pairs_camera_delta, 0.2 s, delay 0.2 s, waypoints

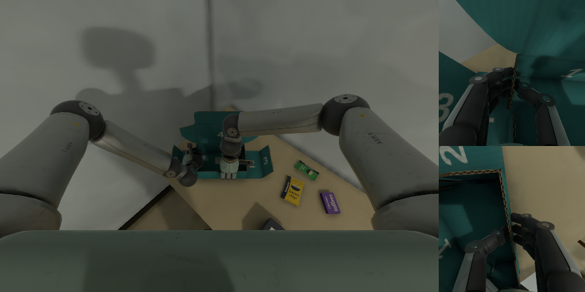R 40 129 769, -1 58 82, -5 81 -58, 0, tips 0 -9 142, 23 6 146, 0 7 147, -23 8 146. L -117 38 844, 1 -33 94, 100 -2 -2, 0, tips 0 8 144, 23 -5 145, 0 -6 146, -23 -8 147. Base. Head 0 57. Camera 773, 0 -54 -84

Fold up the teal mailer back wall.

R: position x=+1 y=+0 z=+5 rotation rx=+0.7 ry=+0.5 rz=-0.1 grip=+3 thumb thumb_x=+0 thumb_y=-3 thumb_z=+0 index index_x=+0 index_y=+3 index_z=-1 middle middle_x=+0 middle_y=+2 middle_z=-1 ring ring_x=+0 ring_y=+2 ring_z=-1 | L: position x=+0 y=+15 z=+6 rotation rx=+0.0 ry=-0.2 rz=+0.7 thumb thumb_x=+0 thumb_y=-22 thumb_z=-12 index index_x=+0 index_y=+11 index_z=-5 middle middle_x=+0 middle_y=+12 middle_z=-6 ring ring_x=+0 ring_y=+12 ring_z=-6 | base forward=+0 left=-1 turn_left=+0.0
